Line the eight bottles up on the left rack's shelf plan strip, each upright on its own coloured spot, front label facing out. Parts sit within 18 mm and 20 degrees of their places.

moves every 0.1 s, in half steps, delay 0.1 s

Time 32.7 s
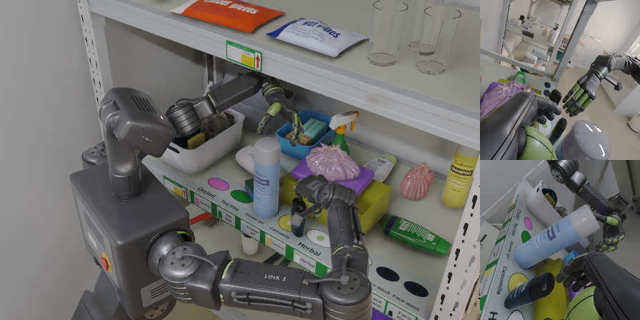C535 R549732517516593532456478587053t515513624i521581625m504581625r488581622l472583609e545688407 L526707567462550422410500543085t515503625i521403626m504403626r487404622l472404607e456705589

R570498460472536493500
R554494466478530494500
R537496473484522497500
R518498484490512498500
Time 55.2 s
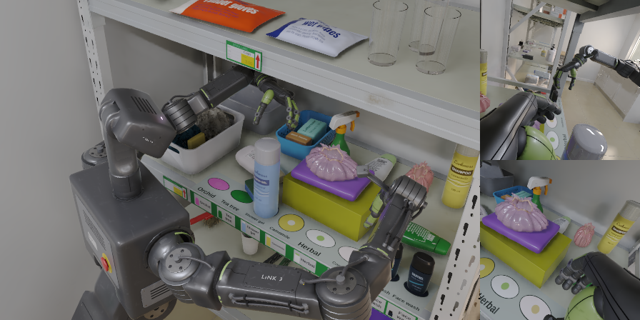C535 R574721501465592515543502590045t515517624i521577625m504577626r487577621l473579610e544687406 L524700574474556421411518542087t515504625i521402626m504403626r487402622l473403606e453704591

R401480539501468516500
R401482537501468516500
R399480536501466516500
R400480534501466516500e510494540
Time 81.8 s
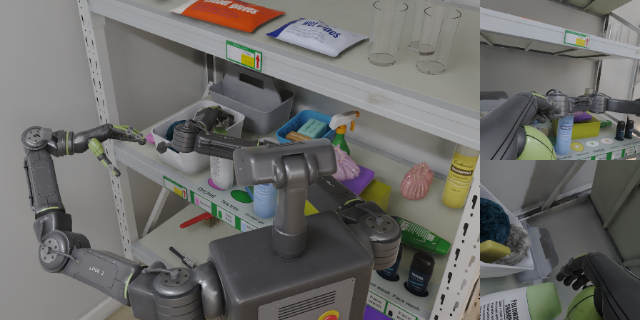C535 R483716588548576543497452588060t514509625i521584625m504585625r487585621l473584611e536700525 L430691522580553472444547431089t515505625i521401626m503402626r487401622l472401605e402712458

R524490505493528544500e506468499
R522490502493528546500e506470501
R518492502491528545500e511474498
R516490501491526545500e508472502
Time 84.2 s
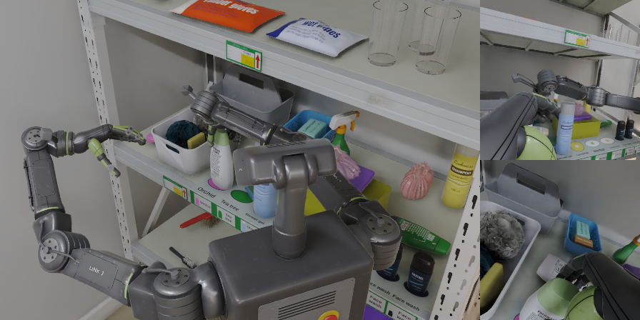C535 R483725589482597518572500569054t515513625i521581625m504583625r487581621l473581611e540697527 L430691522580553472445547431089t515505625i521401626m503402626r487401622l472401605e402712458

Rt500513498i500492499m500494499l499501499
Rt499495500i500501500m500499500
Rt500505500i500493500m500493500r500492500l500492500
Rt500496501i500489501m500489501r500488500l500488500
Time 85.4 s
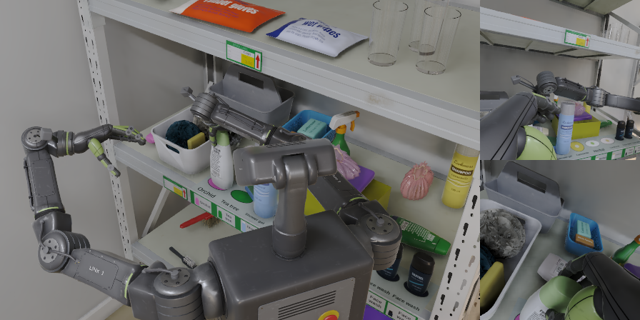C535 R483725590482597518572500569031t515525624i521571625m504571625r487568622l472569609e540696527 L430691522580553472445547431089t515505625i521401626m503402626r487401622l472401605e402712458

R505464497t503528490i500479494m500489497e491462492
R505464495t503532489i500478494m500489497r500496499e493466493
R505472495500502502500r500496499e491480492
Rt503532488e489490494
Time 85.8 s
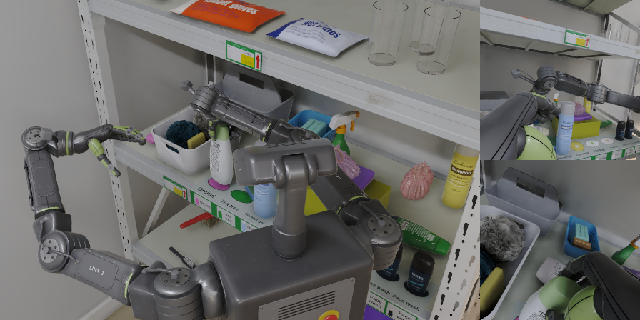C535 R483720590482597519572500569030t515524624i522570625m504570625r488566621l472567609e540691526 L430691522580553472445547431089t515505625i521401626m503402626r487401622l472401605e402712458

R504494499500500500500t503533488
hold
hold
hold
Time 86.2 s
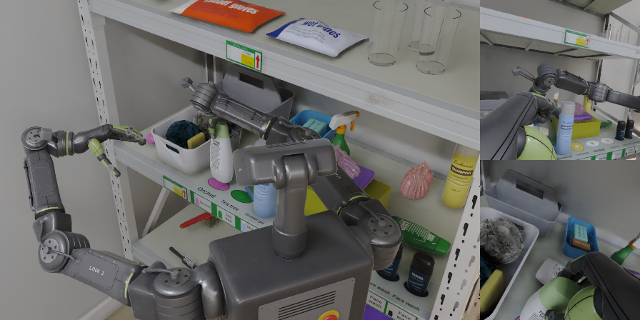C535 R483719590482597518573500569030t515524624i522569626m504569625r487565621l472567609e539690526 L430691522580553472445547431089t515505625i521401626m503402626r487401622l472401605e402712458

hold
R505496495
hold
R505496495
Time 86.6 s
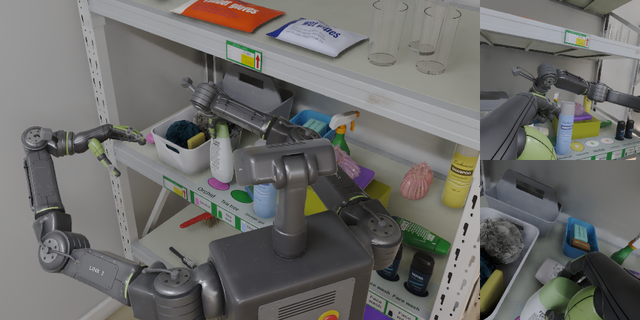C535 R483719590482597518572500569030t515524624i522569626m504569625r487565621l472567609e539690526 L430691522580553472445547431089t515505625i521401626m503402626r487401622l472401605e402712458

hold
hold
R497480493500498500500e488484489
R488466487500494500500e485470485
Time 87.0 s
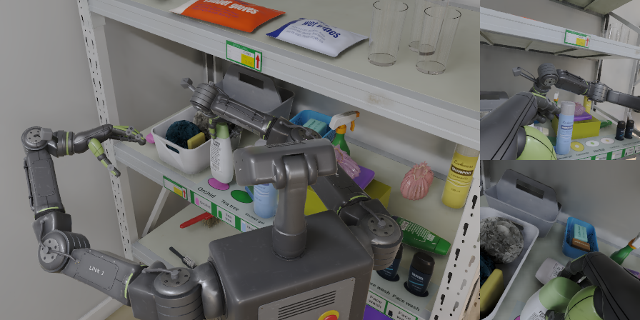C535 R483719589482597518572500569030t515524624i522569626m504569625r487565621l472567609e539689526 L430691522580553472445547431089t515505625i521401626m503402626r487401622l472401605e402712458

R470454476500484500500e480460480
R452452466500472500500e480458476
R440452462500460502500e484462478
R440460462500452502500e490476488
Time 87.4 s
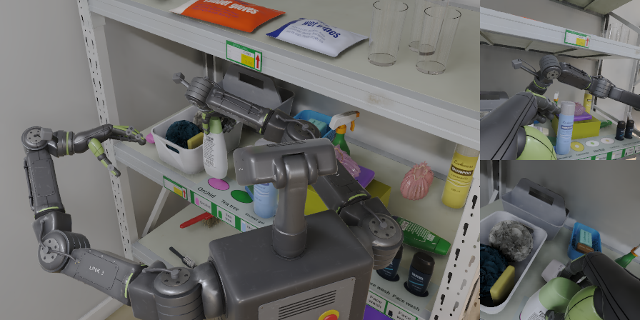C535 R474710584480597515561500579030t515524624i522569626m504569625r487565621l472567609e536680522 L430691522580553472445547431089t515505625i521401626m503402626r487401622l472401605e402712458

R448470465500450500500e499488494
R457478469502450500500e508496502
R467484471502450502500e518502510
R475492473500450500500e520508512
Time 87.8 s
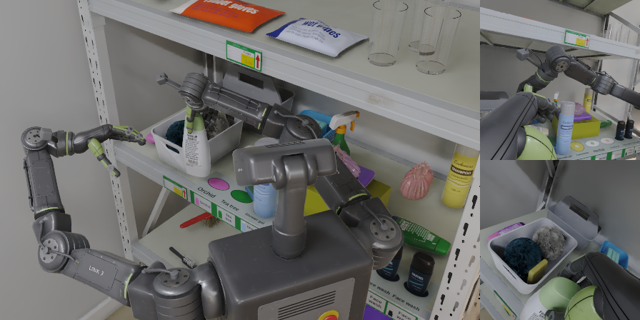C535 R463705578476597508532500595030t515524624i522569626m504569625r487565621l472567609e537679522 L430691522580553472445547431089t515505625i521401626m503402626r487401622l472401605e402712458

R484496477500452500500e524508515
R492500480500456500500
R501500484500466500500
R505502487500474502500
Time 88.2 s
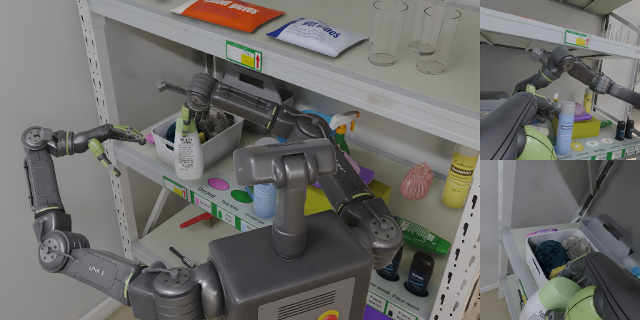C535 R459705572475597499494500600030t515524624i522569626m504569625r487565621l472567609e545681526 L430691522580553472445547431089t515505625i521401626m503402626r487401622l472401605e402712458

R504498493500486502500
hold
hold
R503494496500500500500
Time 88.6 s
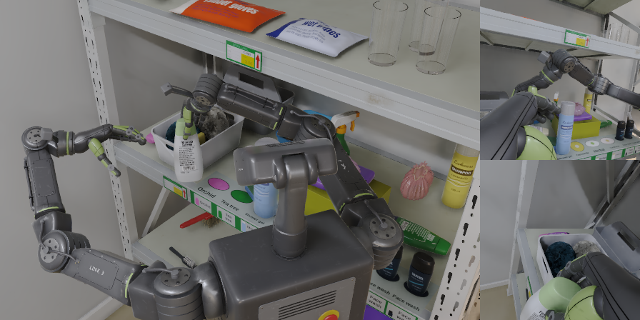C535 R459706571475597496486500599030t515524624i522569626m504569625r487565621l472567609e547682527 L430691522580553472445547431089t515505625i521401626m503402626r487401622l472401605e402712458

hold
hold
Re499482494
Re504466489
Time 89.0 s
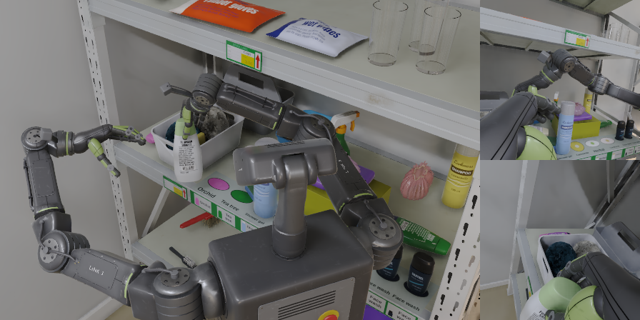C535 R458706571475597496485500599030t515524624i522569626m504569625r487565621l472567609e547680527 L430691522580553472445547431089t515505625i521401626m503402626r487401622l472401605e402712458

Re503460486
R505492497e501462484
Re500462482
R504492499e496462479
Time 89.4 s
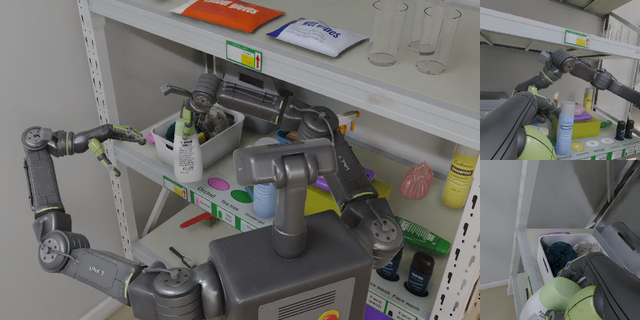C535 R458706571475597496485500599030t515524624i522569626m504569625r487565621l472567609e548674525 L430691522580553472445547431089t515505625i521401626m503402626r487401622l472401605e402712458

Rt504533487i498479493m501491497e492464478
Re492468478
hold
hold
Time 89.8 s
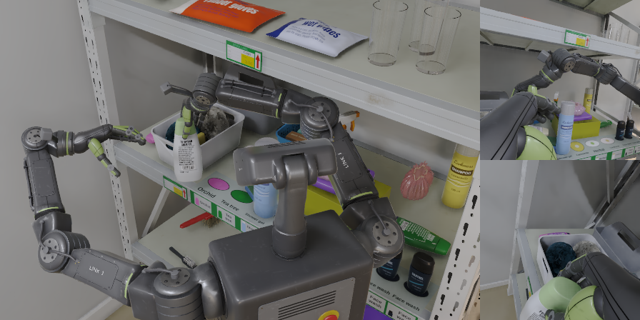C535 R458706571475597496485500599030t516525624i521570626m504570625r487565621l472567609e548665520 L430691522580553472445547431089t515505625i521401626m503402626r487401622l472401605e402712458

hold
R506494499502498502500
R507496495502490502500
R510500492500478500500
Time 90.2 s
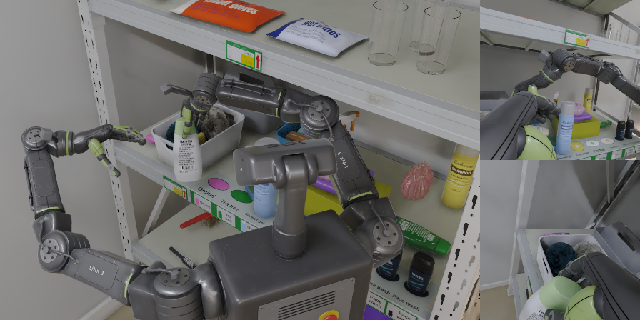C535 R459706571475597496484500599030t516525624i521570626m504570625r487565621l472567609e549665521 L430691522580553472445547431089t515505625i521401626m503402626r487401622l472401605e402712458

R515506487500468500500
R522506482500460500500
R529508477500454500500e549518522
R534506474500450502500e553524523
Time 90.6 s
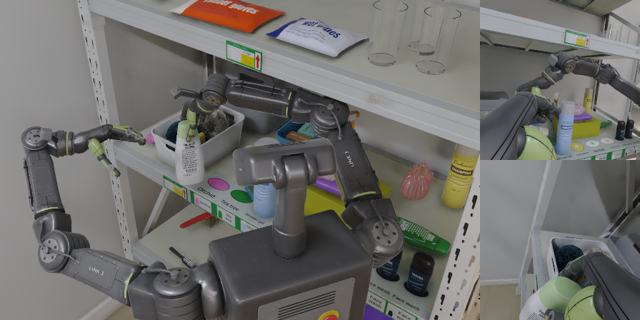C535 R462708568477597490460500591030t516525624i521570626m504570625r487565621l472567609e559668525 L430691522580553472445547431089t515505625i521401626m503402626r487401622l472401605e402712458

R541506469500448502500e555530523
R546504464500448500500e553534521
R550500461500446500500e552534516
R553500458500446500500e548534514
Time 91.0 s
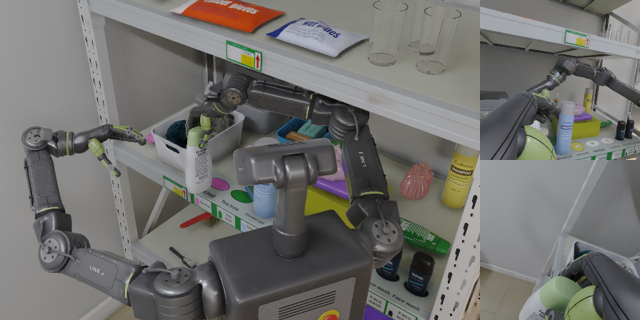C535 R470710561482597482428500570030t516525624i521570626m504570625r487565621l472567609e572674529 L430691522580553472445547431089t515505625i521401626m503402626r487401622l472401605e402712458

R558500454500446500500t502532488e547534511
R560498453500448500500e543532509
R563498449498448500500e540530506
R565500448498446498500e534528505
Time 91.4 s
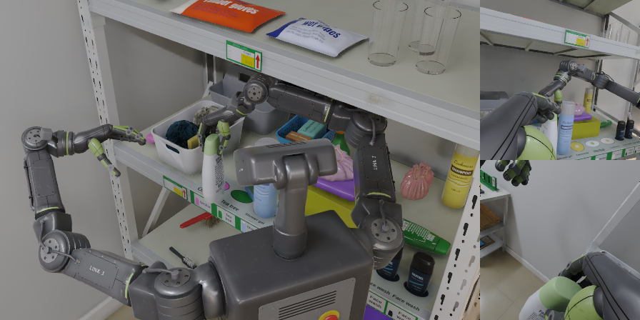C535 R481710553489597477409499541030t516525624i521570626m504569625r487565621l472567609e580679530 L430691522580553472445547431089t515505625i521401626m503402626r487401622l472401605e402712458

R568500446500446500500e534526503
R570502445500446500500
R574502443498446500500
R578500444498448500500
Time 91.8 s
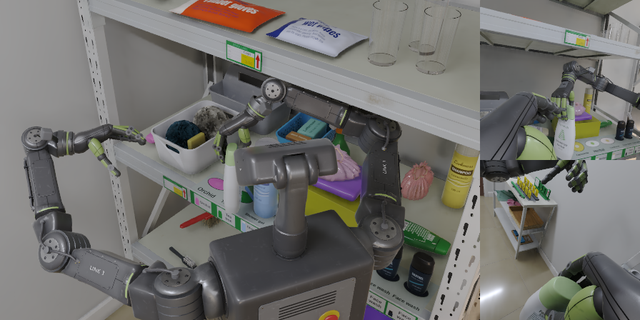C535 R497711541499597475400499498030t516525624i521570626m504570625r487565621l472567609e591686530 L430691522580553472445547431089t515505625i521401626m503402626r487401622l472401605e402712458

R585500450498448500500
R594500455498450498500e541514490
R601500465500454498500e544508486
R605498472500458498500
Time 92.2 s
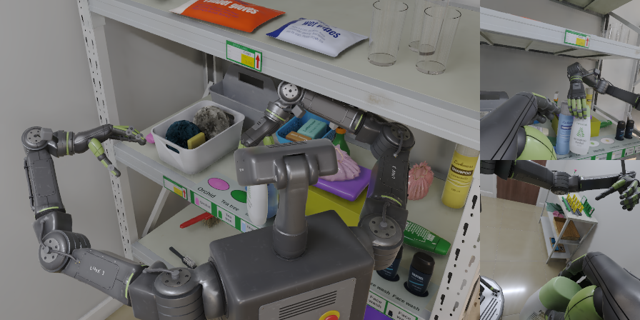C535 R513712532507597476406499466030t516525624i521570626m504570625r487565621l472567609e598690529 L430691522580553472445547431089t515505625i521401626m503402626r487401622l472401605e402712458

R606500478500462498500
R607502482500464498500
R607506484498466498500
R605510484498468498500e551510471
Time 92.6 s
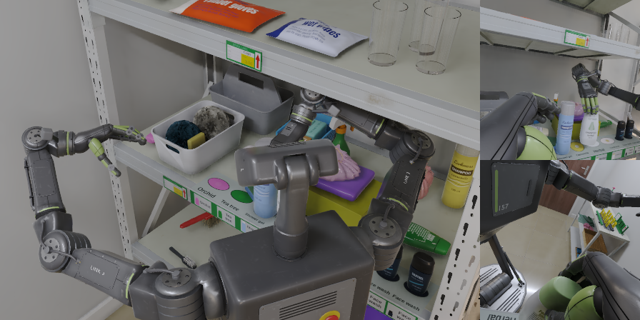C535 R539713527514597481422499438030t516525624i521570626m504570625r487565621l472567609e613694523 L430691522580553472445547431089t515505625i521401626m503402626r487401622l472401605e402712458

R595518484498472498500
R578528487500478498500t501532488
R546538493498488498500
R519540498
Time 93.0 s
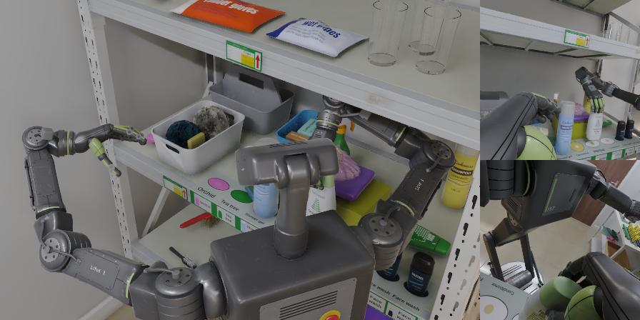C535 R557718525518597483434499425030t515525624i521570626m504570625r487565621l472567609e622697517 L430691522580553472444547431089t515505625i521401626m503402626r487401622l472401605e402712458

R502524498500498498500
hold
hold
R501496496
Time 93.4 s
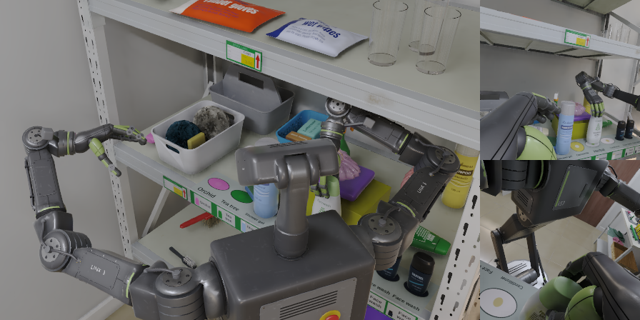C535 R558723525519597483435499424030t515525624i521570626m504570625r487565621l472567609e623699516 L430691522580553472445547431089t515505625i521401626m503402626r487401622l472401605e402712458

hold
hold
R498496500
R496496499
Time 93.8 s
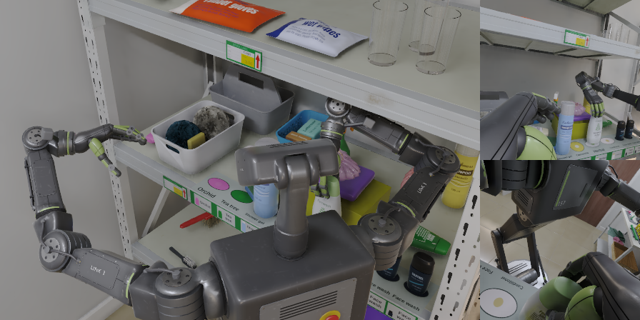C535 R559723525519597483435499424030t515525624i521570626m504570625r487565621l472567609e623699517 L430691522580553472445547431089t515505625i521401626m503402626r487401622l472401605e402712458

hold
hold
hold
R498496498
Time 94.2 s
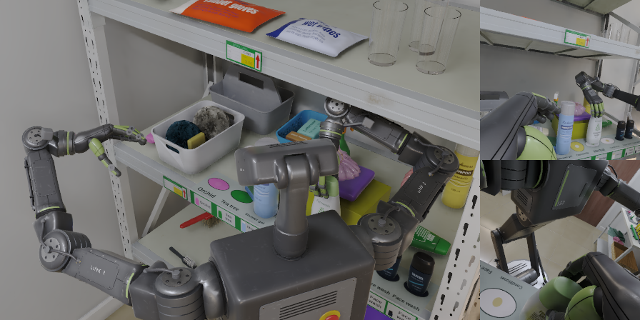C535 R558723525519597483435499424030t515525624i521570626m504570625r487565621l472567609e622699517 L430691522580553472444547431089t515505625i521401626m503402626r487401622l472401605e402712458

R492494498
R488494498498500500500
R490498498
R496504497
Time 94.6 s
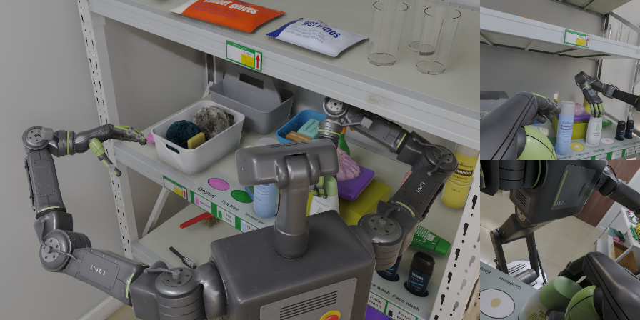C535 R556723525519597482435499424030t515525624i521570626m504570625r487565621l472567609e621699518 L430691522580553472444547431089t515505625i521401626m503402626r487401622l472401605e402712458

R500506498
R500508498
R500508498
R501506496
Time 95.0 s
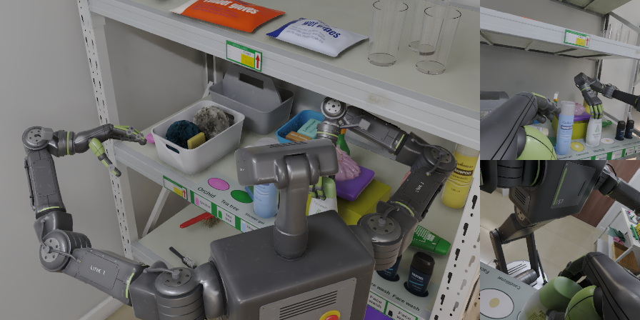C535 R556726525519597482435499424030t515525624i521570626m504570625r487565621l472567609e621700518 L430691522580553472444547431089t515505625i521401626m503402626r487401622l472401605e402712458

R500494498
R500494500
hold
hold
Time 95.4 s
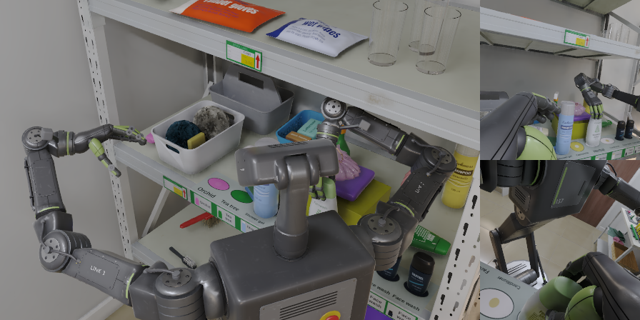C535 R556726526519597482435499424030t515525624i521569626m505570625r487565621l472567609e621700518 L430691522580553472445547431089t515505625i521401626m503402626r487401622l472401605e402712459

hold
hold
R501498496t501520494i499487496m500495499r500498499
Rt500504500i500498500m500499500r500499500
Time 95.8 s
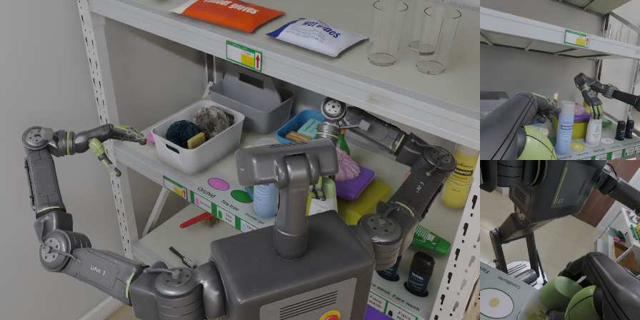C535 R556725526519597482435499424030t515525624i521570626m505570625r487565621l472567609e621700518 L430691522580553472444547431089t515505625i521401626m503402626r487401622l472401605e402712458

Rt500498500i500502500m500502500r500502500l500502500
Rt500497500i500504500m500504500r500504500l500504500
Rt500492500i500507500m500508500r500508500l500512500
Rt500488500i500511500m500511500r500514500l500512500
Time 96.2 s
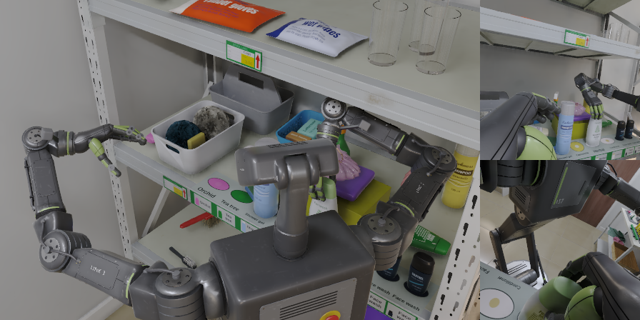C535 R556725525519597482435499424037t515521624i521573626m504573625r487568621l472570609e621700518 L430691522580553472445547431089t515505625i521401626m503402626r487401622l472401605e402712458

Ri500507500m500506500l500510500
Rt500497500i500502500
Rt500501500
Rt500502500
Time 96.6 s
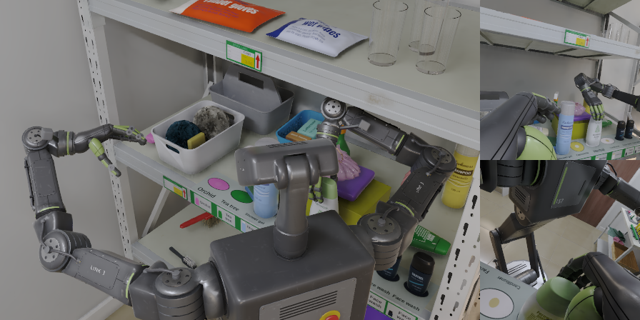C535 R556725525519597482435499424053t515512624i521580626m504581625r487581621l472583610e621700518 L430691522580553472444547431089t515505625i521401626m503402626r487401622l472401605e402712458

hold
hold
R496476501
R491454504
R484434507500502502500
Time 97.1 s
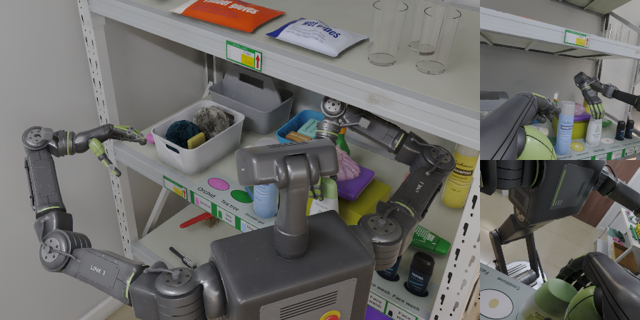C535 R555721526519597482435499424053t515513624i521580626m504581625r487581621l472583610e620698519 L430691522580553472444547431089t515505625i521401626m503402626r487401622l472401605e402712458

R474426507499504506500
R448442504497506516500
R423470499497504524500e463490521
R415500487500492522500
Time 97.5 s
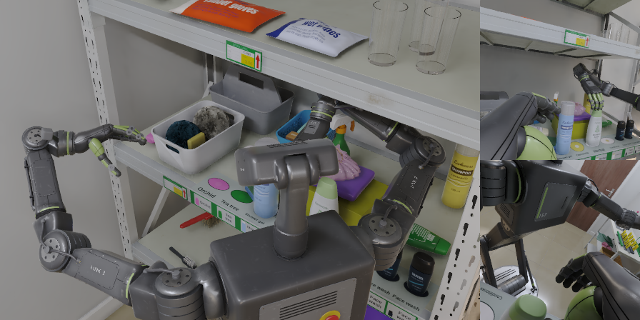C535 R544710527508598480433490426053t515513624i521580626m504581625r487581621l472583610e613695523 L430691522580553472444547431089t515505625i521401626m503402626r487401622l472401605e402712458

R419518476503480515500
R434526473504476509500
R452522474505478505500
R477512483
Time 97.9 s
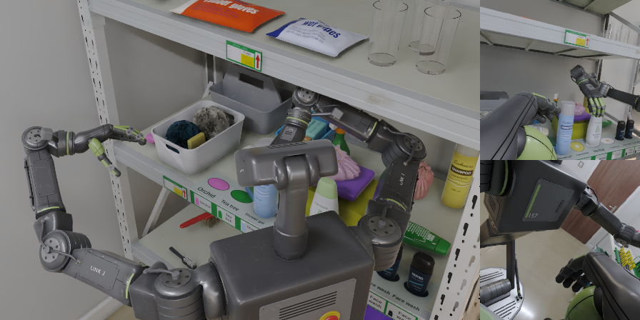C535 R529714523503599483447488416053t515513624i521580626m504581625r487581621l472583610e603696528 L430691522580553472444547431089t515505625i521401626m503402626r487401622l472401605e402712459

R495504493
hold
hold
hold
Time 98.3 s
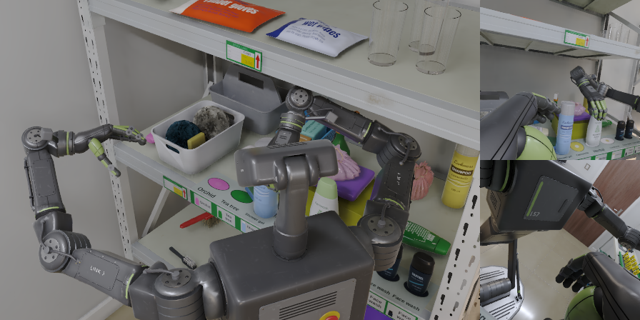C535 R528715522503599484448488416053t515513624i521580626m504581625r487581621l472583610e602697529 L430691522580553472445547431089t515505625i521401626m503402626r487401622l472401605e402712458

R502498498500498500500
B501502497
B502507490
B505514478
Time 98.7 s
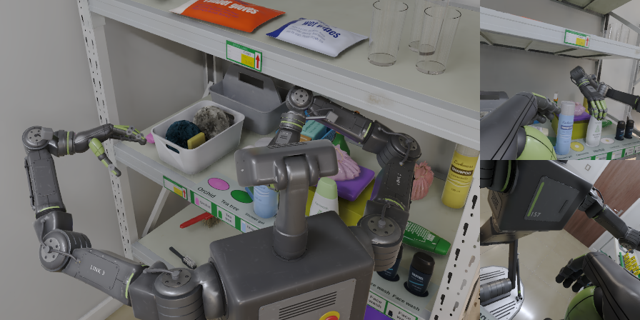C535 R529715522503599484447488416053t515513624i521580626m504581625r487581621l472583610e602697528 L431691523580553471444547432089t515505625i521401626m503402626r487401622l472401605e401712460

R496498497 B508522467
B512530456
B515536447
B517541438
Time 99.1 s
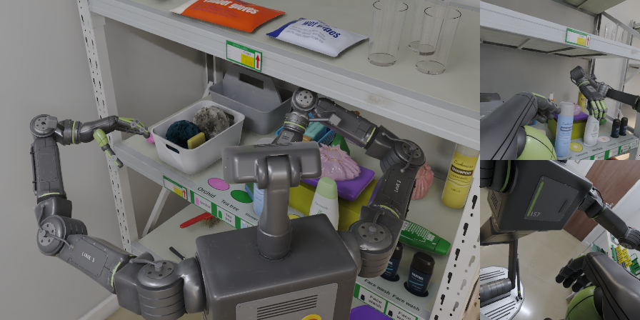C535 R528715521501599483437488423053t515513624i521580626m504581625r487581621l472583610e601697518 L430691534575553461436547440089t515505625i521401626m503402626r487401622l472401605e394712476

B518544432
B520548426
B522550423
B523551421
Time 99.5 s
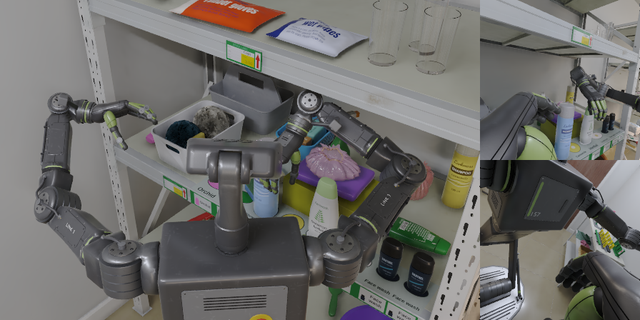C535 R526715520498599484422488438053t515513624i521580626m504581625r487581621l472583610e597697501 L434691554565553446424547455089t515505625i521401626m503402626r487401622l472401605e385712505

B523551421
B522550423
B520548426
B519545431
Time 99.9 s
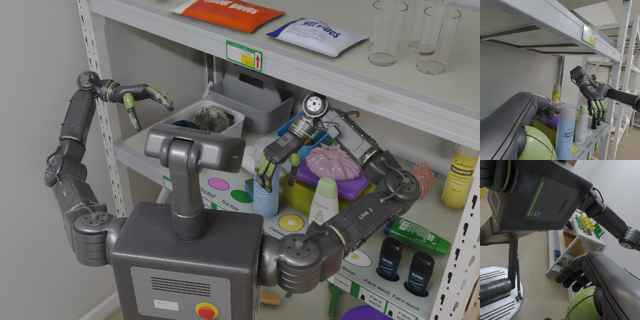C535 R524715521494599484410488458053t515513624i521580626m504581625r487581621l472583610e589697485 L441691575551553432416547474089t515505625i521401626m503402626r487401622l472401605e384712537

B517540438
B514535447
B511529456
B509522466
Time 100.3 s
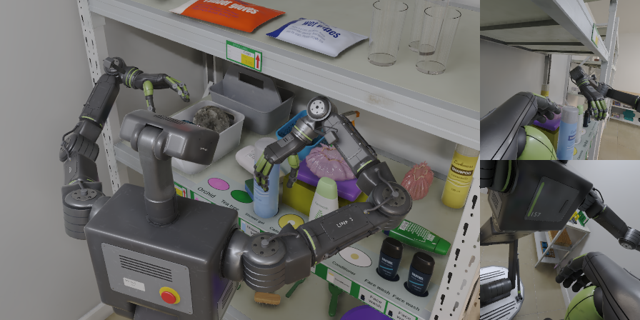C535 R522715520492599486404488473053t515513624i521580626m504581625r487581621l472583610e581697475 L450691587539553425413547488089t515505625i521401626m503402626r487401622l472401605e387712560

B506514478
B502507490
hold
hold
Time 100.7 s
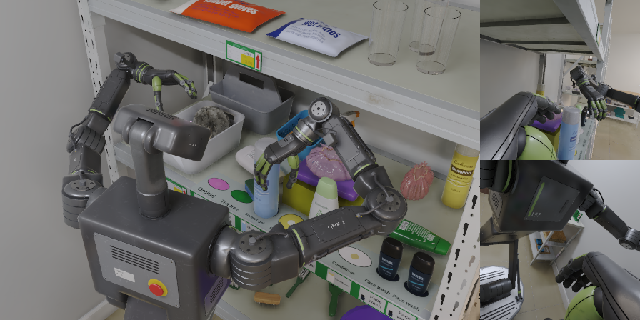C535 R522715521491599486403488477053t515513624i521580626m504581625r487581621l472583610e579697472 L453691590536553423412547491089t515505625i521401626m503402626r487401622l472401605e388712566

hold
hold
hold
hold
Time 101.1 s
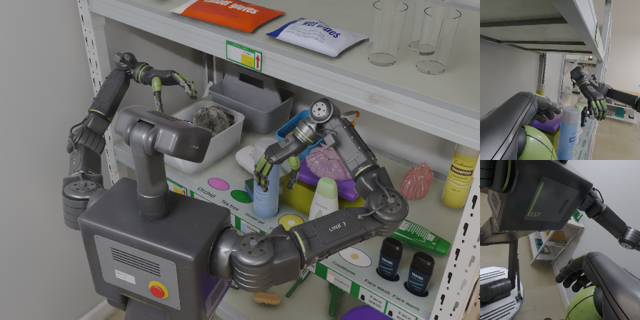C535 R522715520491599486403488477053t515513624i521580626m504581625r487581621l472583610e578697473 L453691590536553423412547491089t515505625i521401626m503402626r487401622l472401605e388712565

hold
hold
hold
R511494502500510500500
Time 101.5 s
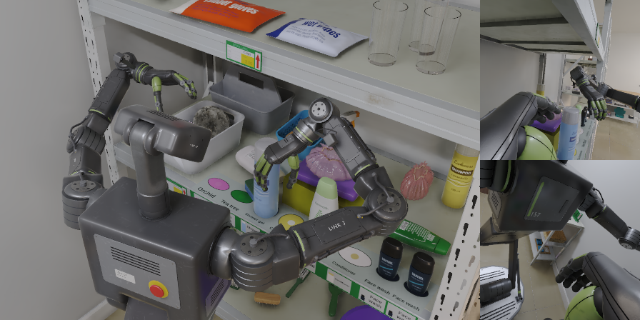C535 R522715520491599486403488477053t515513624i521580626m504581625r487581621l472583610e578697473 L453691590536553423412547491089t515505625i521401626m503402626r487401622l472401605e388712565

R521490510499522498500t500494500i500506499m500506500r500506500l500506500
R533486514499532498500t500483500i500518499m500517500r500516500l500513497
R542484515497540499500i500516500r500515500l501512497
R547482516497546499500r500510500l500508497
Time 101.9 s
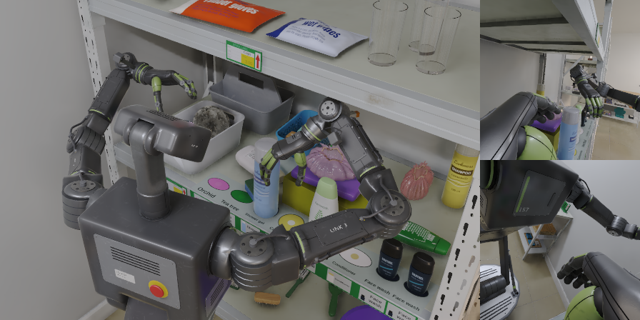C535 R527713523489599487401489495075t515502625i521593626m504592626r487592622l472592608e580696470 L453691590536553423412547491089t515505625i521401626m503402626r487401622l472401605e388712565

R551480518496548501500
R551482518496548501500e509492470
R548486518496544501500e506490474
R546488517497542502500e505490472
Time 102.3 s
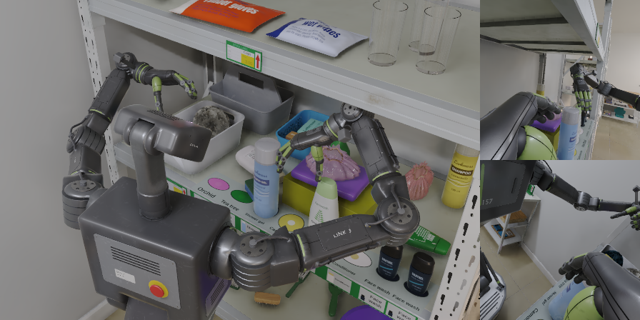C535 R538709527484598488405489530087t515496624i521598626m504597625r487598622l472598606e582695462 L453691590536553423412547491089t515505625i521401626m503402626r487401622l472401605e388712565

R546490517497542502500e505498475
R546490517497542502500e504496481
R548494518497542502500
R551498518496544501500
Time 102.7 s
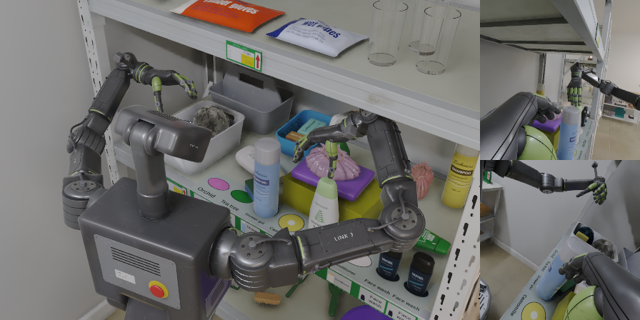C535 R549708532479597491422488561087t515496624i521598626m504597625r487598622l472598606e583694455 L453691590536553423412547491089t515505625i521401626m503402626r487401622l472401605e388712565

R554498519494546502500
R557498519495548503500
R558500518495550503500
R558500518495552503500
